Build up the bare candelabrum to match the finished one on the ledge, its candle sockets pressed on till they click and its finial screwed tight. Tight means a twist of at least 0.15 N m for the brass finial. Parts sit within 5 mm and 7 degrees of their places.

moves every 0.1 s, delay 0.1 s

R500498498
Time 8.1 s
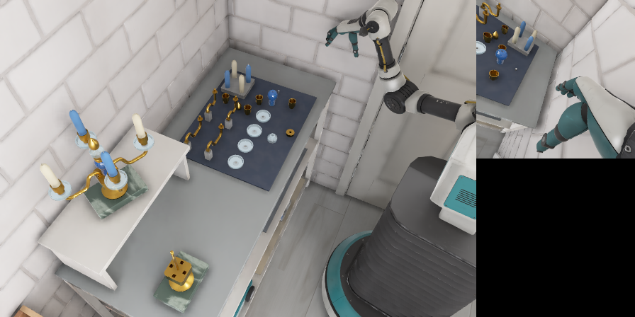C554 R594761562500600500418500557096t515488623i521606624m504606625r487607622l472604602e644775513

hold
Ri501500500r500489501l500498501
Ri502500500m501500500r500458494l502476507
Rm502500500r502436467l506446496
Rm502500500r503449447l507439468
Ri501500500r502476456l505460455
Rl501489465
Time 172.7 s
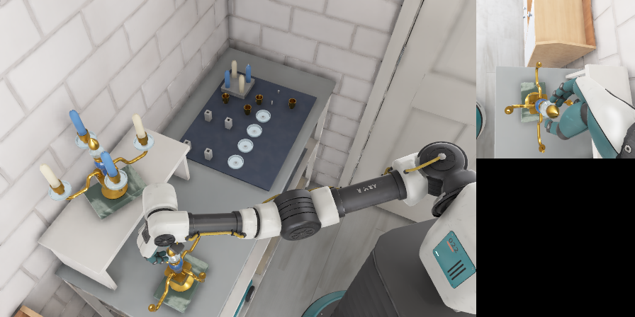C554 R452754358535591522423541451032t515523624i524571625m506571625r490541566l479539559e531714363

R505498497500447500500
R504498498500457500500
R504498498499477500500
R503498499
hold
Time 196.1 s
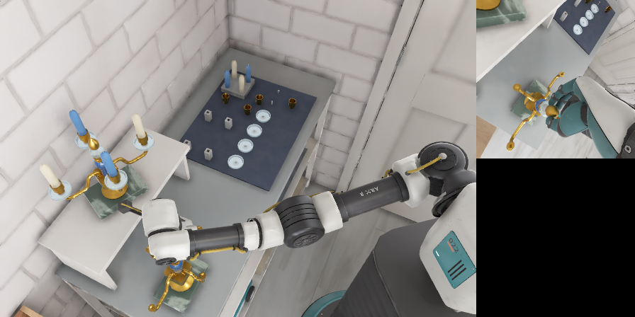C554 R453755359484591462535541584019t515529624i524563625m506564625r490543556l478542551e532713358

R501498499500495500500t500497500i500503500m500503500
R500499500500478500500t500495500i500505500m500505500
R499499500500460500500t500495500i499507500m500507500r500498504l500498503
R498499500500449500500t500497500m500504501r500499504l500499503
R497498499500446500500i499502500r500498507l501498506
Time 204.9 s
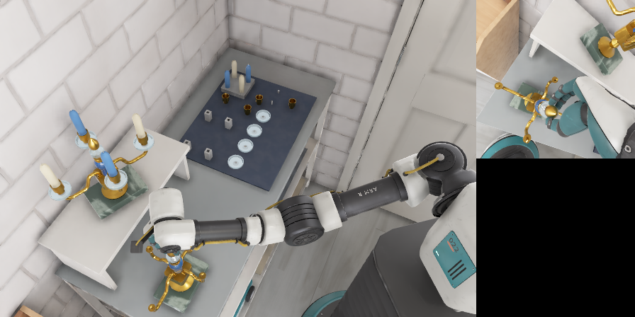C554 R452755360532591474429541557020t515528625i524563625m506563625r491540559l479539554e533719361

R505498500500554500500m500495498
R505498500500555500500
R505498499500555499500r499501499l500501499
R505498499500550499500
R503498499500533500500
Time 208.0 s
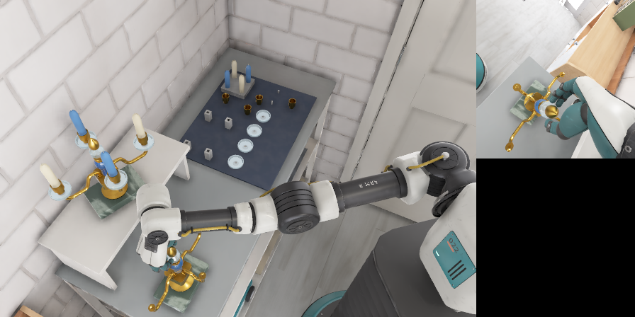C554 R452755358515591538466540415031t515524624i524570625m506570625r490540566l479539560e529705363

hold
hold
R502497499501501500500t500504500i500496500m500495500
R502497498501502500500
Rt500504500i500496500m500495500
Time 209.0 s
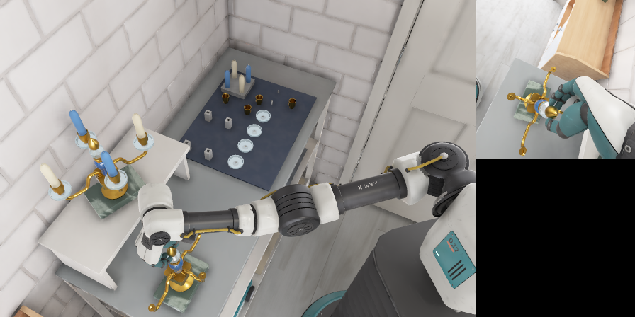C554 R452755358529591529437541434023t515526624i524563625m507564626r490540566l479539560e529709363

R501498503501554500500t501514497i499496498m499494497r500500497l500500497
R501498503500555501500i499494498m499493497l501500497
R502498503500555501500t501507498i499496499m500495498r500500497l501500497
R503499503500555500500r500500497
R503499503500554499500l500500498
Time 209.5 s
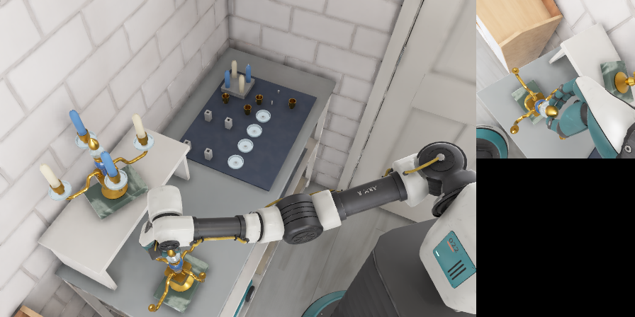C554 R452755359540591492410540518020t515529624i523563625m506564625r490540562l479539556e532718362

R504498502500554499500t501509498m500494498r500500497l500500498
R505498502501555500500t501511498m499494498l500500498
R506498501501555500500t501509498r500501497l500501498
R506498500500554500500t501507498i500497499l500501498
R506498500500554500500
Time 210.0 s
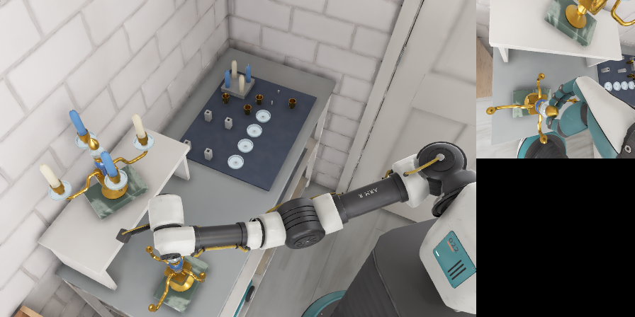C554 R452755359515591462466540585020t515529624i523564625m506564625r491541558l479540553e533719359

R506498499500555500500t501508498i500496499m500494498r499501499l500501499
R506498498500551500500t501508499i499497500m500495499r499501499l500501499
R504498498500533500500t501508498i499497499
Rr500501499l500501499
hold
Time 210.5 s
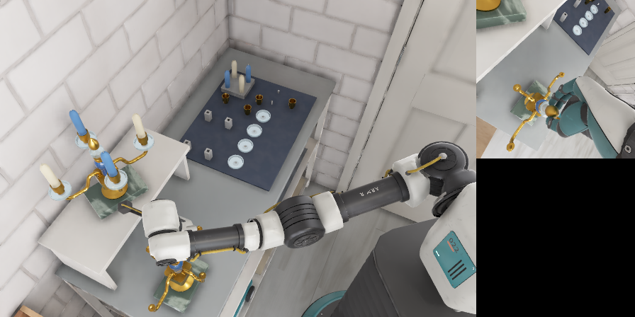C554 R453755359484592463536540584020t515529624i524563625m506564625r490542557l478541551e532713357

Rr500501499
Rt500505499i500498500m500496499
R502499499t500502500i500499500m500499500
R503499499t500499500i500501500m500501500r500499500
R503499499500499500500t500497500i500503500m500503500
R502499499500495500500t500496500i500505500m500505500
R500498500500479500500
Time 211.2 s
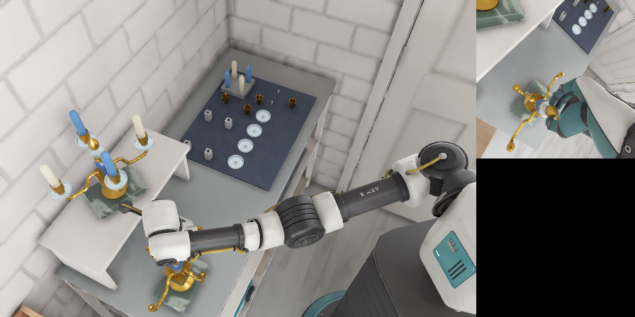C554 R453755359484592463535540584023t515527624i524565625m506565626r490542556l478542551e532713357

R499498501500461500500i500502500m500504500r500500501l500499501
R498498500500451500500i500501500m500502500r500499504l500500503
R498498499500447500500i500501500r500499507l500499504
R498498498500446500500r500499506l501497504
R498498497500446500500i500501500l501498505
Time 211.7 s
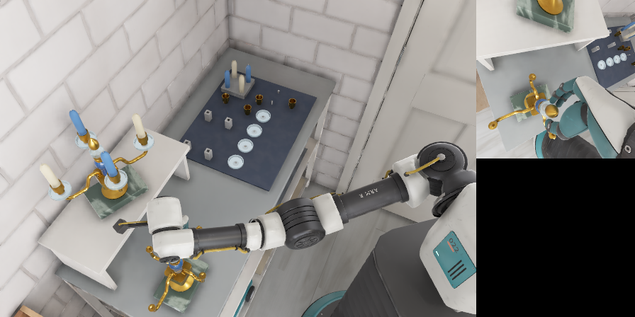C554 R453755359511591461475541588031t515524624i524569625m506570626r490541560l478541553e533718359

R499499497500446500500r500500502l500500503
R499498496500446501500r500500502l500500503
R500498496500447501500r500500502
R501498495500447501500r500500502
R502498496500447506500
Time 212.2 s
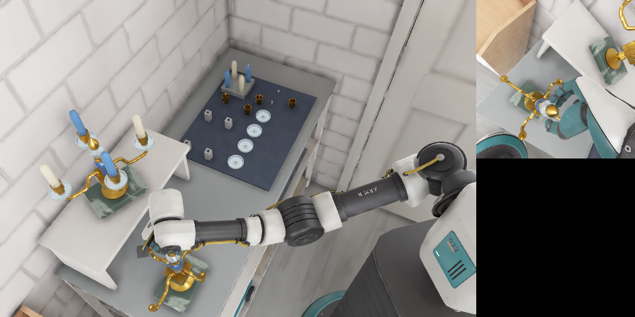C554 R452755359539591488413541528031t515524624i524570625m506570626r490540565l478539559e533719362

R504498496498446511500
R506498498495446513500
R506497499493447513500
R505498500490446512500
R504499500489448509500
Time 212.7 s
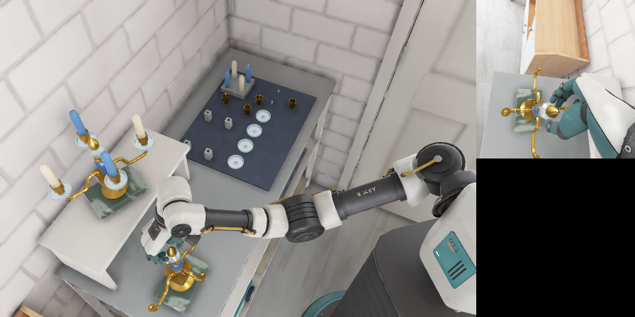C554 R453755359519597515424524440031t515524624i524570625m506570626r490540566l478539559e535727368

R503499501490460505500
R503498500492470503500
R503498500493475501500
R502498500493476501500
R502498501495482501500
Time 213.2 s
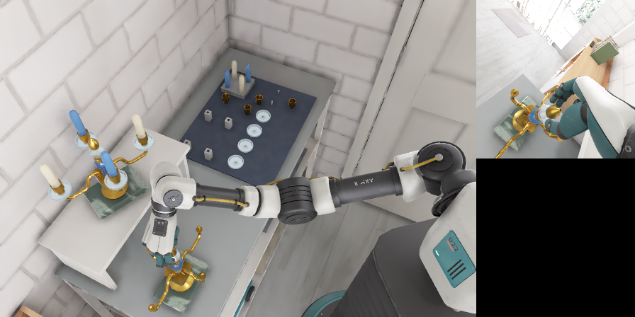C554 R453756359501600505481505402031t515524624i524570625m506570626r490540566l478539559e531719376

R503497500
hold
hold
Rt500501500m500498499
R502499499t500505500i500496500m500494499
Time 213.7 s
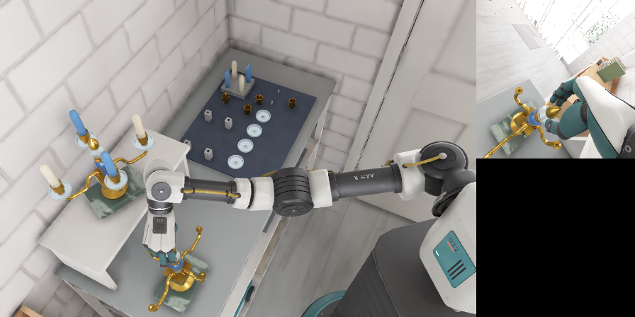C554 R453755359500600500496500400031t515524624i524570625m506570626r490540566l478539559e529711376

R502499499499501500500m500495500
Rt500504500i500496500m500496500
R503498500500502500500t500504500i500496500m500496500
Rt500499500i500496500m500495500
R502499499500503500500i500496500m500498500
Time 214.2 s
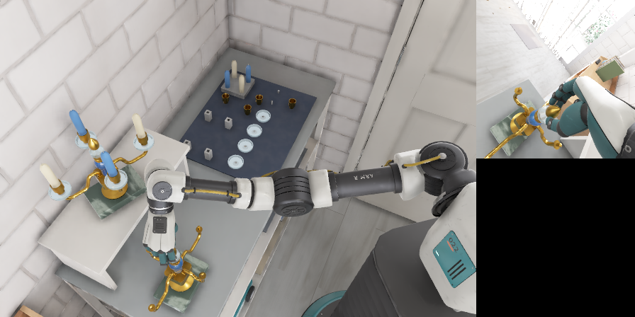C554 R453755359500600500495500400021t515528624i524565625m506564625r490540566l478539559e529713377

R502499499500511500500t501502500i499500500m500499500
R502499500500520500500t501512497i499498499m500497498r500500499l501500499
R503498500500526500500t502520495i499494498m500494497r500500497l501500497
R502498500500531500500t503524492i499490497m500490495
R502498499500535500500t503516495i499492498m500491497r500500497
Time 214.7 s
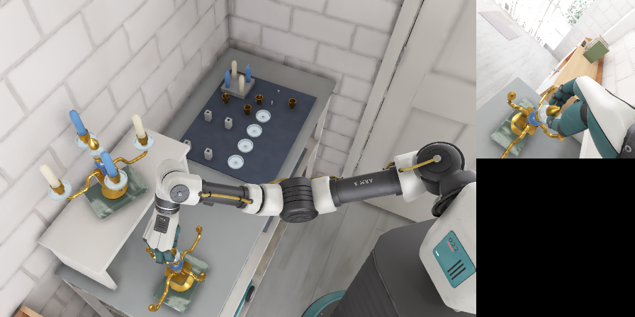C554 R453756359500600500464500407018t514531624i524564625m506564625r490540564l479539557e534726379

R502498498500538500500t503513496i499493498m499492497r500500497l501500498
R502498498500538500500t503515495i498492497m499491496l501501498
R502498498501538500500t503518494i498490497m499490496r500500497l500501498
R502498499501538500500t503521493m500489496r500500497l500500498
R501498499500538500500t503520493i499489497l500500498
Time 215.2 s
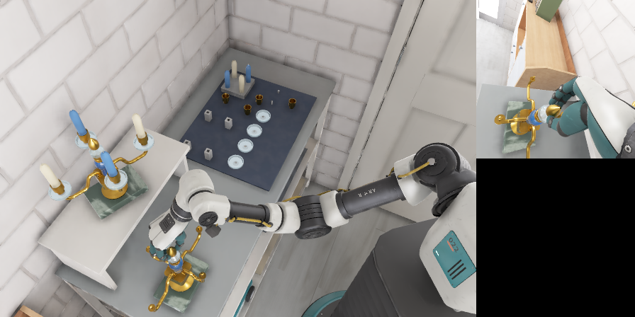C554 R453756359500600500413500450017t514531624i523564625m506563625r490540560l479540554e543741375

R501498499500538500500r500501498l500501498
R501498499501538500500m500489495
R501498499501538499500
R501498499501538499500r499501499l500501499
R502498499501537500500
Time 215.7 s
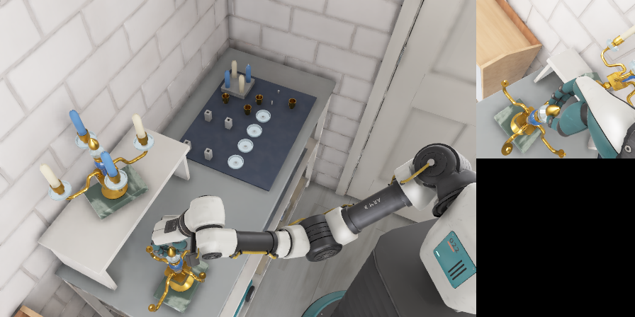C554 R453756359500600499402500517017t514531624i524563625m507563625r491541558l479541552e548744362

R502498499501538500500
R501497499501538500500r500501499
R502497499500538500500
R502498500500537500500
R502498500500538499500
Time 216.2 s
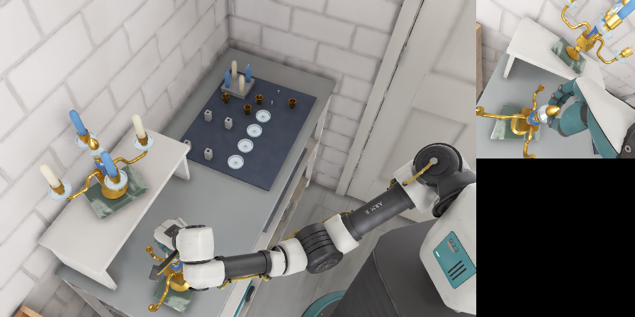C554 R453756359500600499435500576016t513531624i524563625m507563625r490542556l478542551e545736352

R502497500500536499500t506521493i498491497r500501499
R502497500500530500500
R502497500500525500500
R502498500500522500500
R502497500500515500500t509521493
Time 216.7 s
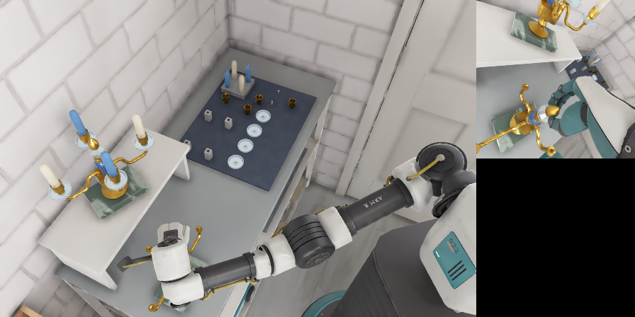C554 R453756359500600500485500599016t511531624i525562625m507563625r490543556l478542551e537718349

hold
hold
R503498500t510521493i497491497
hold
hold
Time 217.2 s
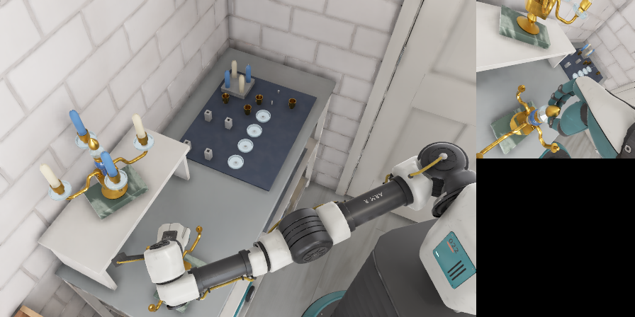C554 R453756359500600500493500600016t512531624i525562625m507562625r490543556l478542551e534710348

hold
hold
R503497500500500500500t507515495i498493498m499493497
R503497500501499500500t502504499i499498499m500498499
Rt500499500i500501500m500501500
R503497500500497501500t500497500i500504500m501504500
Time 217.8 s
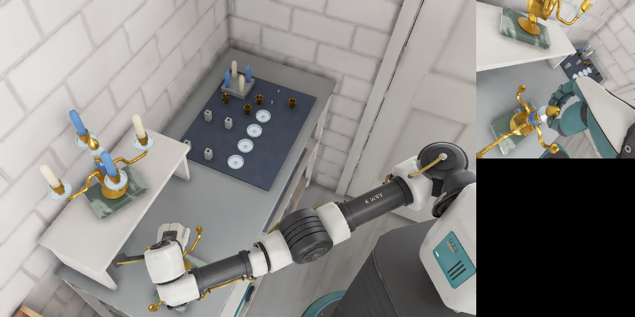C554 R453756359500600500492500600018t513529624i524563625m506562625r490543556l478542551e534711348

R503497500500489501500t500495500i500505500m500506500r500500501
R503498499500480500500t501494500i500507500m500507500r500499502l500499501
R502498499500476500500i500504500r500498506l500498505
R501498499500473500500t501498500r500499504l500499504
R501499499500464500500t501500500i499500500r500497504l500499503
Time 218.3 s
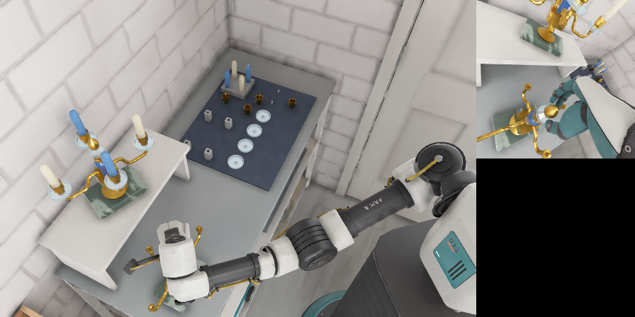C554 R453755359500600500464500593032t514523624i524570625m507570625r490541560l478540554e539724349

R502499499500455500500r500499505l501498503
R502499500500449500500
R502498500500449500500l501499503
R501498500500448501500r500500502
R501497499500451501500
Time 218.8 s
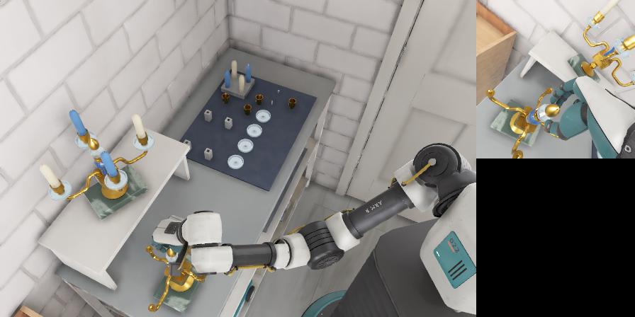C554 R453756359501600500406501535032t515523624i523570625m507571625r490540565l479538558e547741356

R501497499500469501500l500501501
R501498499500488500500
hold
hold
R502498499500500500500
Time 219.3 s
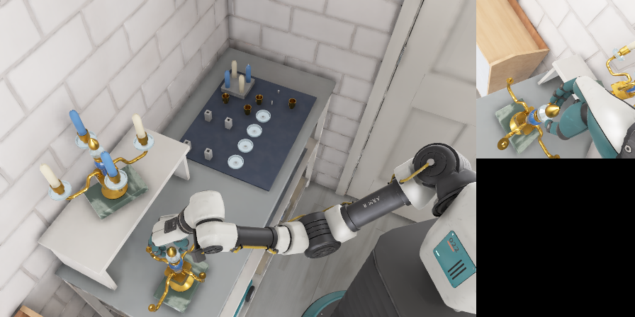C554 R453755359500600500400500498032t515523624i523570625m507571625r490540566l479539560e547744364

hold
Rt500505500i500496500m500496500
R500499500500501500500
R500499499500502500500i500496500m500496500
Rt500504500i500496500m500496500
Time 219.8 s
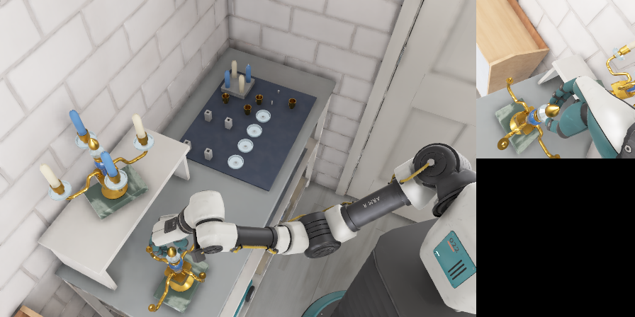C554 R453756359500600500400500498026t515526624i523567625m507568625r490540566l479539560e547744364

R502498499500501500500t500504500i500496500m500496500
R502498499500502500500t500504500i500498500m500496500
R502498499500506500500t500499500i500501500m500496500
R501498499500513500500t501505498i500497499m500499499r500500499
R501498499500520500500t502513496i499492498m499495498r500500497l500500498
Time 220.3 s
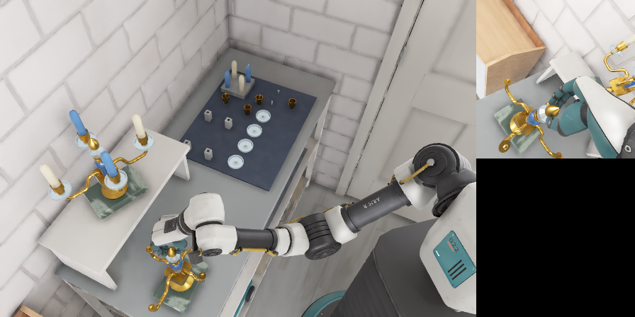C554 R453756359500600500400500506021t515529625i524566626m507563625r490540566l479539560e547744363

R502498498500524500500t502517495i499491498m499494497
R501498499500526500500t503518495r500500497l501500497
R501498499500526500500t504519494i498491497m500492497r500500497
R501497499501526500500t507521493i498490497m500491496r500500497l501501497
R501498499501526500500r500500497
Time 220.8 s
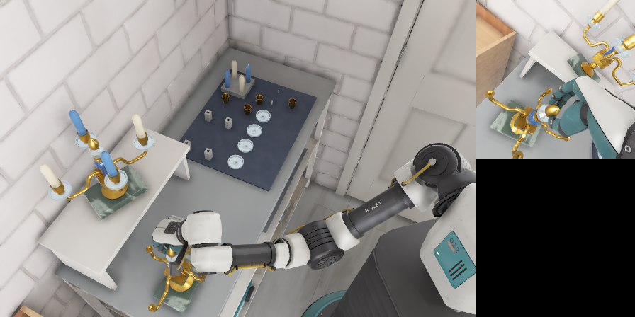C554 R453756359500600499410501544016t511532624i524563625m506562624r490540562l479539557e547741356

R501497499500526500500t510520493r500500497l500500498
R501497499500526500500m500493497r500500497l500500498
R501497499501526500500
R501497500501527500500t513520493i497489496r499501498l500501498
R500497499500521501500
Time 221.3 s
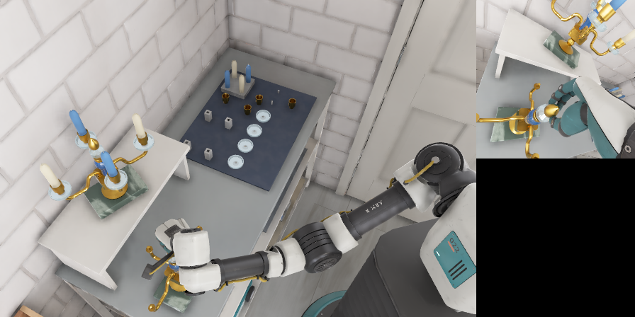C554 R454756359501600500443500582013t509533623i524564625m506559623r491540558l479540553e543733351

hold
R498497498500503500500t514520493i498488496m500497499r500501499l500501499
hold
hold
Rt515520493r500502499
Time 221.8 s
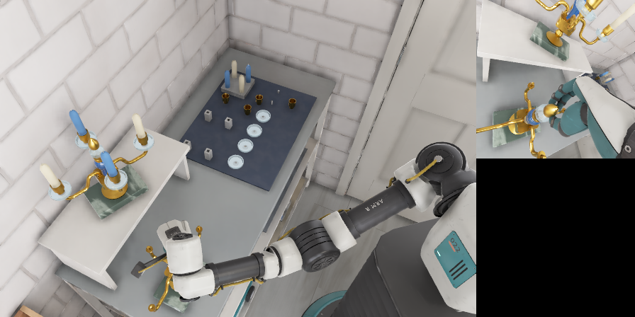C554 R454756359501600500456500590013t510533623i524563625m506559623r490541557l478541551e541728350

R500499499500500500500
hold
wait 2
R498498498t509513496i498492497m500499499
R497497498499499501500t502502500i500499500m500499500
R497497498499498501500t500498500i500502500m500502500
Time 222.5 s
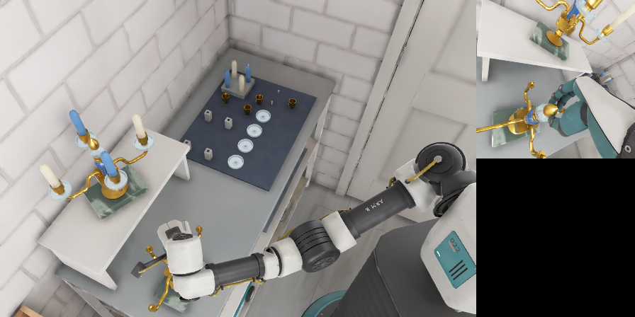C554 R454756359501600501456500590013t512532623i524564625m506558623r490543556l478542551e541728350

R498497498499494501500t501497500i500504500m500504500
R499498498500479500500t502494500i500507500m500508501r500499501l500499501
R500498498500461500500t504494500i500505500m500509501r500499502l500499504
R502498500500451500500t504494500m500508501r500498506l500499503
R503498501500449501500t502497500m500504501r500499504l501499506
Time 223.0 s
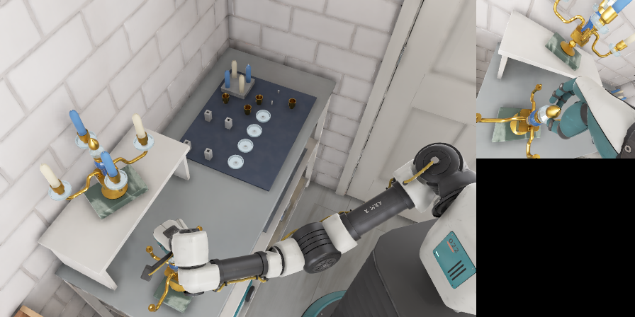C554 R452756359501600500431501573028t513525624i524570625m506567624r490542557l478541552e544735352

R503498500500449500500t501500500
R502498500500451500500r500500502l501499504
R501498499499469501500l500500502
R501499499499488500500r500500502
R501498498500498500500r500500502l500500501
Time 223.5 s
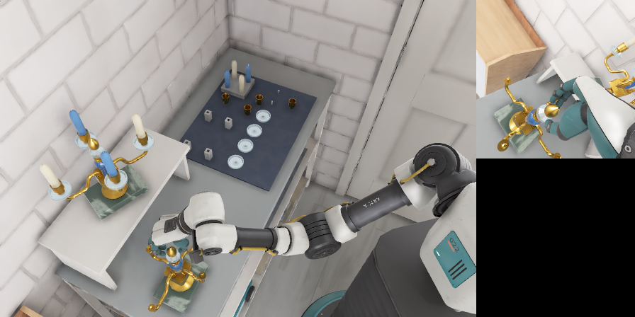C554 R453756359500600500400500499032t515523624i524570625m506571625r490541562l479539559e547744364

Rr500500502
Rr500500502
Rt500503500i500496500m500495500r500500502
R502499500500501500500
R502499500500502500500t500503500i500496500
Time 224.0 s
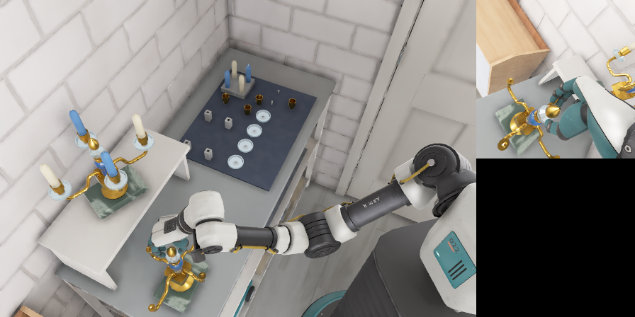C554 R453755359500600500400500497030t515524624i524570625m506570625r490541565l479539560e547744364

R501499499500502500500t500503500i500496500m500495500
R501498499500502500500i499495500
Rt500503500i499500500m500495500
R502498499500503500500t500503501m500501500
R502498499500510500500m500501500
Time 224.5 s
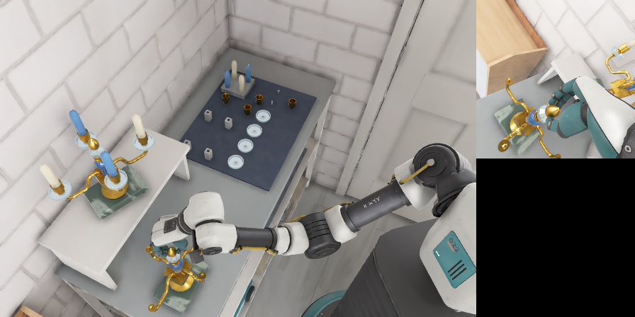C554 R453756359500600500400500500021t515528624i524565626m506564625r490541566l479539560e547744363

R502499499500517500500t500504499i500495499m500496498
R502498499500522500500t501513496i499490498m500491497r500500497l500500498
R501498499500524500500t502514495m500491497l501500497
R501498499500525500500t503516495i499491498m500491497
R502498499501526500500t505518493i499491497m499491496r500500497l501501497
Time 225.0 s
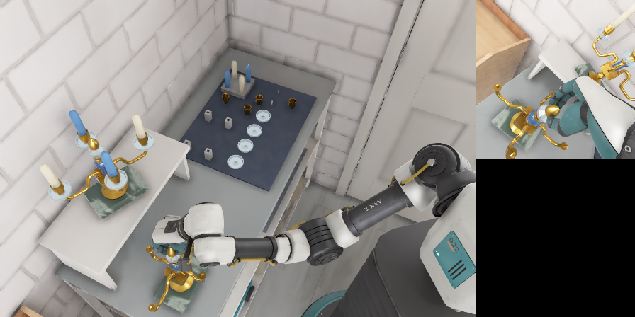C554 R453756359500600499405500531017t513530624i524563625m506562625r490541564l479539558e547742358

R502498499501526500500t506521492i498490496m499489495
R501497498500526500500t508523491i498488496m499488494r500500497l500500498
R500497498500526500500t508523491i497486495m500490496r500500497l500500498
R501497499500525500500t510523491l500500498
R501497499500519500500t513523491r499501497l500501498
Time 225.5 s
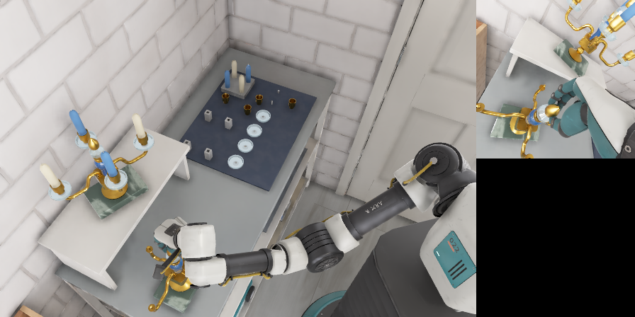C554 R453756359500600500429500571013t509533623i525563625m505559624r491540560l479540554e545736352

R501497499500513500500
R501497499500510500500t515523491i496486495l500501498
R499496498500509500500
R499496497500508500500t514523491m500494497r500501499
R498496497500507500500
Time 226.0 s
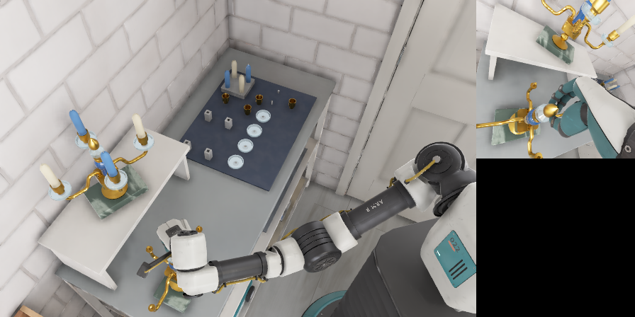C554 R454756360500600500448500586011t510533622i524563625m506556623r490541557l478541552e542731350

R498497497500505501500t515522491i498484494m500498499r500502499
hold
Rt516525490i497481493m500495498
hold
R500499499500500500500
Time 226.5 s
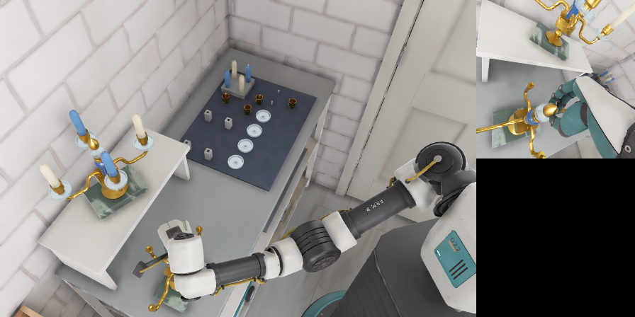C554 R454756360500600501456500590009t510534622i524563625m506554622r490543556l478541551e541729350

hold
Rt517525490i497480493m500497499
hold
Rt513521492i497482494m500499500
Rt506509498i498493498
Rt499499500i499501500m500501500
Rt500497500i499503500m500504500
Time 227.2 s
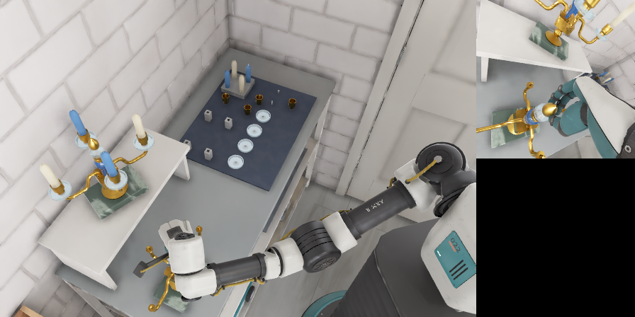C554 R454756360500600501456499590008t511534623i525563626m506551622r490543556l478541551e541730350

Rt501496499i499505499m500506500
Rt503489501i500511500m500517502r500498503l500500502
Rt505488501i500508500m500521503r500497504l500499503
Rt505490501i500503500m500521502r500498507l501498506
Rt503497501m500507502
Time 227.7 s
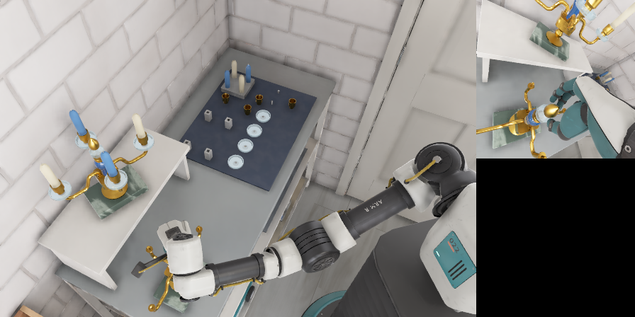C554 R453756360500600501456499590031t512524624i524573626m506567624r490541558l478541553e541729350

Rt501501501m500499501r500499503l500500503
Rr500500502l500500502
Rr500500502l500500502
Rr500500502
Rr500500502
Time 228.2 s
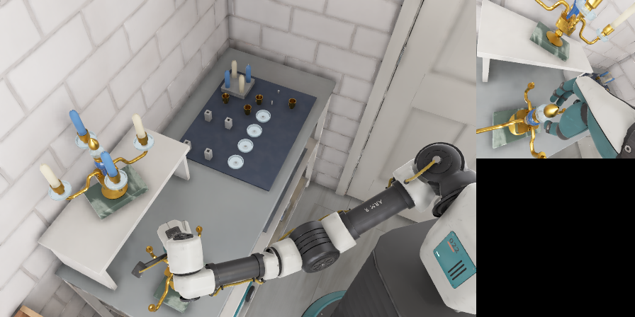C554 R454756360500600500456500590036t515521625i524572625m506573626r490540564l478539558e541729350

hold
Rt500502500i500498500m500498500
R499496496500499500500t500506499m500497499r500500499
R497493493499498500500t500502500m500498500r500501500
R497493494r500500501
R499496497499497500500r500500501
